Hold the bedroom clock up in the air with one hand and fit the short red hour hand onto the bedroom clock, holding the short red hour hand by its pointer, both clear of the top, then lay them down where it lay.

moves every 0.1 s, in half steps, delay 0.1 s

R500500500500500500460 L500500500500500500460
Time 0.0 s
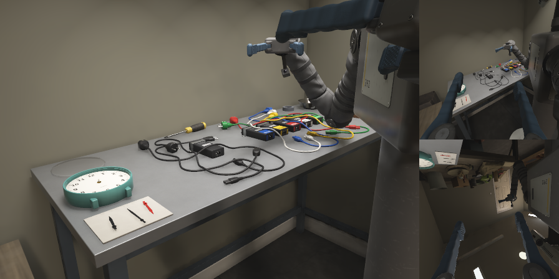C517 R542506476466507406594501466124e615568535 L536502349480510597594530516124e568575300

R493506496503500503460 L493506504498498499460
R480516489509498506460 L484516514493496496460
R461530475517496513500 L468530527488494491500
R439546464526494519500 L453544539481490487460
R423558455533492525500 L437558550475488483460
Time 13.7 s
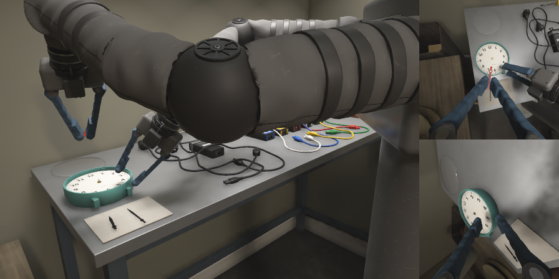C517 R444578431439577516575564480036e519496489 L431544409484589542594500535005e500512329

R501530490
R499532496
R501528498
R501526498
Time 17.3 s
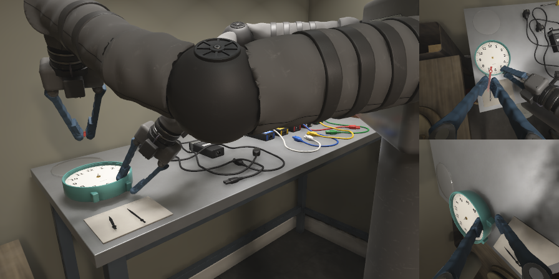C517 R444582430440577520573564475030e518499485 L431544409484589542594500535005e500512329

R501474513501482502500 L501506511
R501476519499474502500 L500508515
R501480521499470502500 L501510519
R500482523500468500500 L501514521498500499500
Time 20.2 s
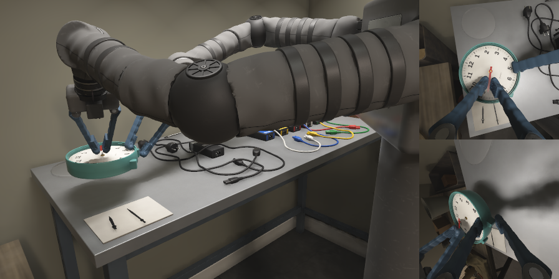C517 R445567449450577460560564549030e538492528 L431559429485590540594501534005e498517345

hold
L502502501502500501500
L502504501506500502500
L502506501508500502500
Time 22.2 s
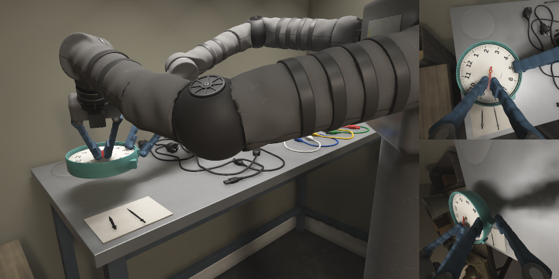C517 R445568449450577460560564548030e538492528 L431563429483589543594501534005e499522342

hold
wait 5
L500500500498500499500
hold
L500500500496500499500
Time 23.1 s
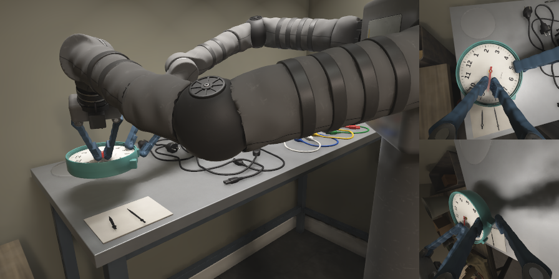C517 R445568449450577460560564548030e538492528 L431563429483589543594501534005e499522343

hold
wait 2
L499500498500500500510
L500500500500500500506
hold
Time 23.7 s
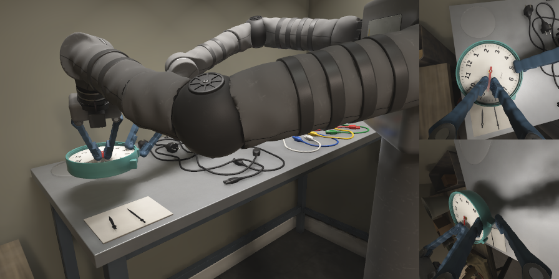C517 R445568449450577460560564548030e538492528 L431563429484589542594501534005e499521343

L500500500
hold
hold
hold
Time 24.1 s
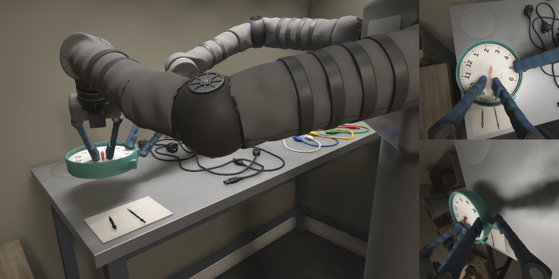C517 R445568449450577460560564548030e538492528 L431563429484589542594501534012e499521343

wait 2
L498500506494500498500
L497498512488500497500
L493500519479498493500
L492500523475498492500
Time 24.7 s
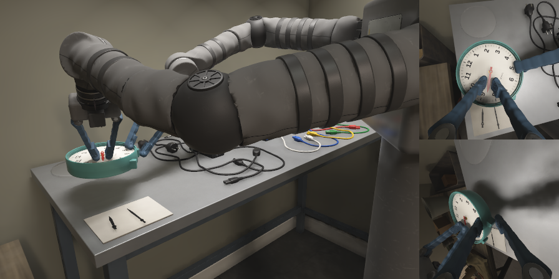C517 R445568449450577460560564548030e538492528 L431563430485591539594501534012e498518348

L493504521475498492500
L494504517479498494500
L496504509486498496500
hold
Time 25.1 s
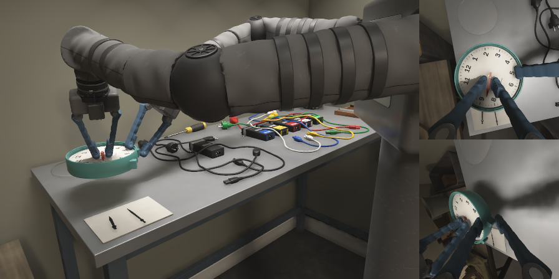C517 R445568449450577460560564548030e538492528 L430563433489596527594501535012e497512360

L499500502496500499500
L500500500
hold
hold
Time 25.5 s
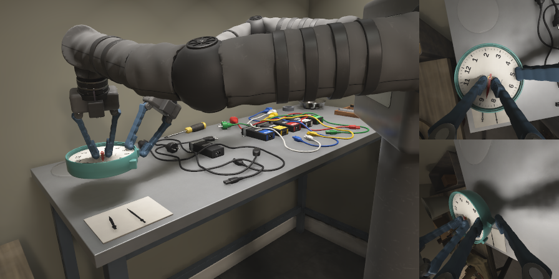C517 R445568449450577460560564548030e538492528 L429563434489596525594501535012e498511361

hold
L500500500500500500494
L500500500500500500494
L500500500500500500494
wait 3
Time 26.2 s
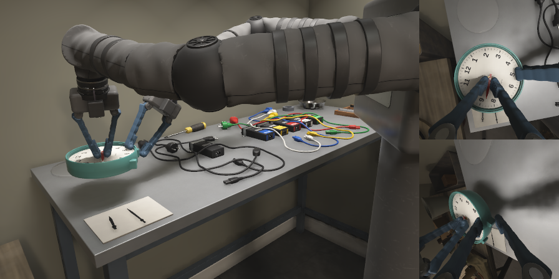C517 R445568449450577460560564548030e538492528 L429563434489596525594501535004e498511361

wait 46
R500498500499500502490 L500500500490500497500
R500498500499500502490 L500500500481500493500
R500498500498500501490
L502498501
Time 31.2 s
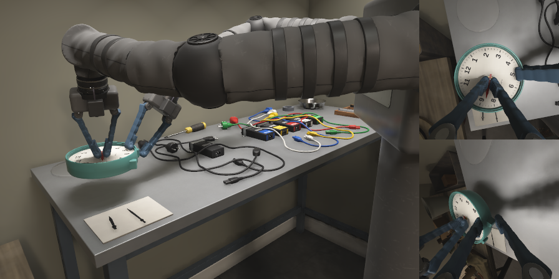C517 R445568449450577460560564549030e538492528 L429564434491598520594501534004e498507368

hold
hold
L500502500498500499500
hold
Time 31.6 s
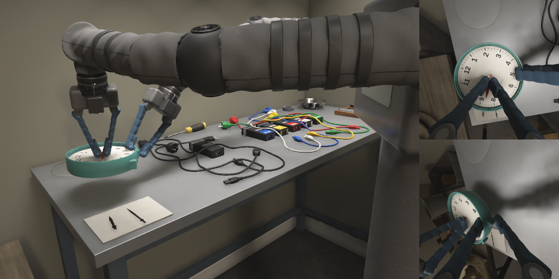C517 R445568449451577460560563548028e538492528 L429563434492598517594501535004e498506369

hold
hold
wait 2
R500494500497500505500 L500504500
L500506500
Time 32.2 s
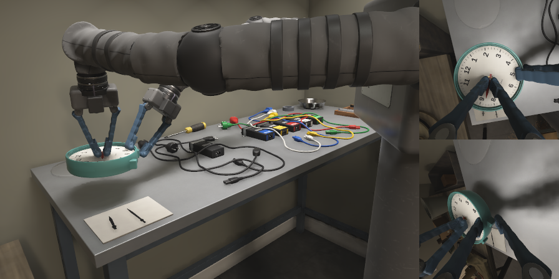C517 R445568449451577460560563548028e538492528 L429563434493598516594501534004e498506370

R500492500
R500492500496498507500 L500508500
L501510498
R500490500
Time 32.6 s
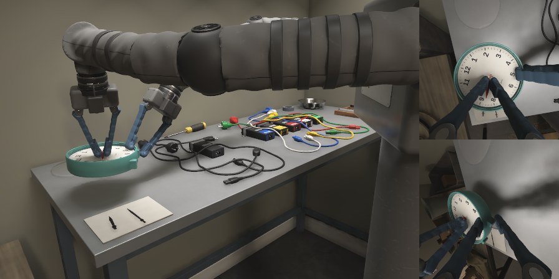C517 R445568449450577460560564548028e538492528 L430563434493598516594501534004e498506370

hold
R498490499494500507500
L498510499
hold
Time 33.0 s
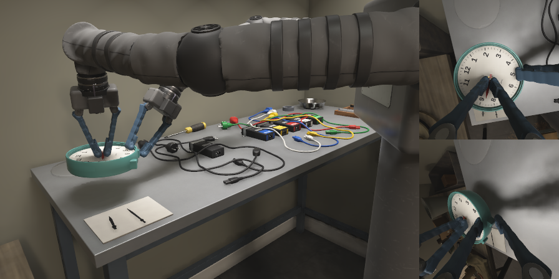C517 R445568449450577460560564548028e538492528 L430563433493598516594501534004e498506369

hold
hold
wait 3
R500490500 L501510498495498503500
R500490500494498509500 L501512498491498504500
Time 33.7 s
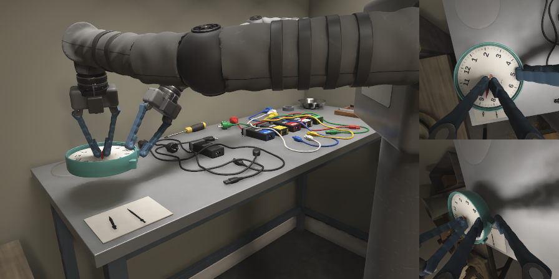C517 R445568449450577460560564548028e538492528 L429563434492598516594502534004e498506370

hold
L501514498493500502500
R500490500
R500490500494498509500
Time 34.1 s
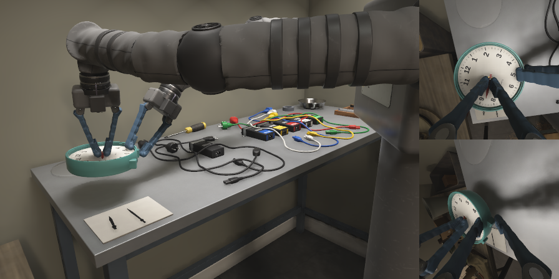C517 R445568449450577460560564548028e538492528 L429563434490599513594505535004e499506370

hold
R499488502
hold
hold
hold
L499516498
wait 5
R500490500 L501512498
R500492500494498507500 L501508498
R500494500497498505500 L501506498
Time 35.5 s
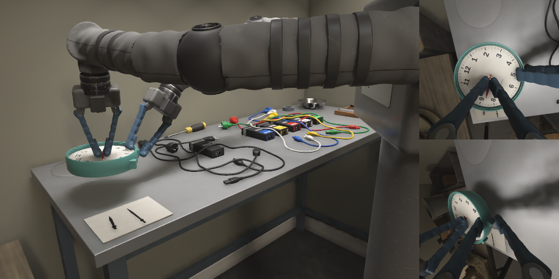C517 R445568449450577460560564548028e538492528 L429563434490599513594505535004e499506370

R499496502497498503500 L500504500
R499498502498500501500 L500504500
hold
hold
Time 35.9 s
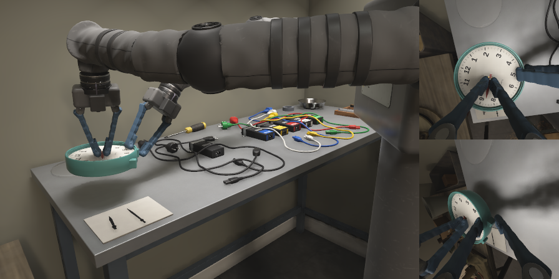C517 R445567449450577460560564548028e538492528 L429563433490599513594505535004e499505371

hold
R502498501499500504506 L500504500500500500508
hold
hold
hold
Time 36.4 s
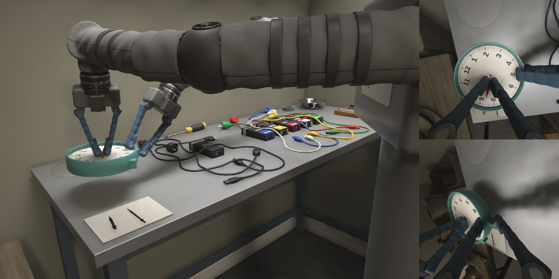C517 R445567449450577460560564549028e538492528 L430563434491599513594504535014e499506371

L499504498
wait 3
L499502498
L499490498
L502476494
L506460483
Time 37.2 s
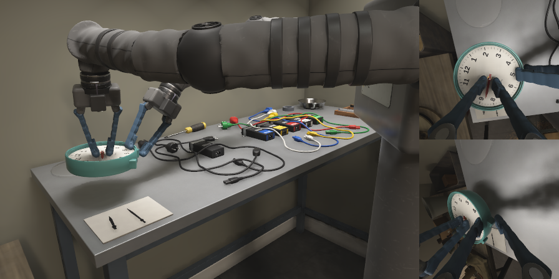C517 R445567449450576460559565549028e538492528 L430562433490599512594505535014e498505370

L512450470e491484454
L514450460e491486446
R500500500 L514456462
L511470474
